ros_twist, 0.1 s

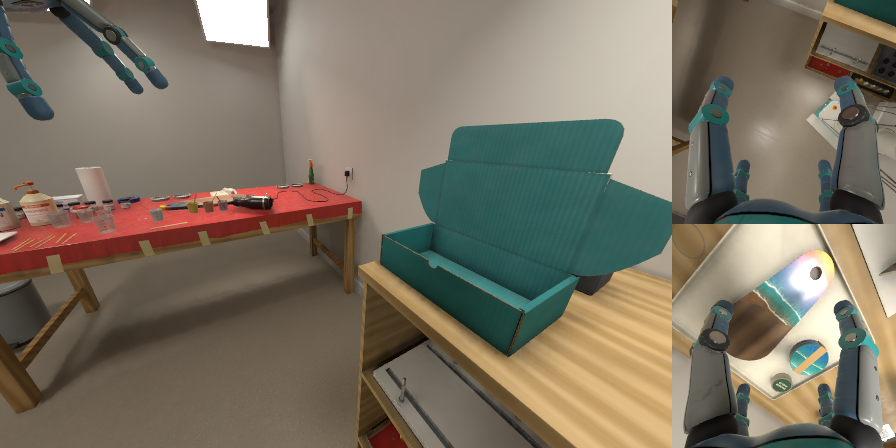R 232 -699 111, 1 3 -100, 86 51 2, 126, tips 0 -73 123, 72 0 123, 0 72 123, -72 0 123. L 487 235 349, 30 -23 -93, -5 -97 22, 126, tips 0 73 123, 73 0 123, 0 -73 123, -73 0 123. Base. Camera 168 -9 299, 93 -9 -35, -10 -100 0

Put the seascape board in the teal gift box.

right_twist: {linear: {x: -0.043, y: -0.054, z: -0.100}, angular: {x: -0.04, y: 0.06, z: -0.09}}
right_gripper: {position: 0.126}
right_thumb: {thumb_x: 0.000, thumb_y: 0.000, thumb_z: 0.000}
right_index: {index_x: 0.000, index_y: 0.000, index_z: 0.000}
right_middle: {middle_x: 0.000, middle_y: 0.000, middle_z: 0.000}
right_ring: {ring_x: 0.000, ring_y: 0.000, ring_z: 0.000}
left_twist: {linear: {x: 0.000, y: 0.000, z: 0.000}, angular: {x: 0.00, y: 0.00, z: 0.00}}
left_gripper: {position: 0.126}
left_thumb: {thumb_x: 0.000, thumb_y: 0.000, thumb_z: 0.000}
left_index: {index_x: 0.000, index_y: 0.000, index_z: 0.000}
left_middle: {middle_x: 0.000, middle_y: 0.000, middle_z: 0.000}
left_ring: {ring_x: 0.000, ring_y: 0.000, ring_z: 0.000}
cmd_vel: {linear: {x: 0.000, y: 0.000}, angular: {z: 0.00}}
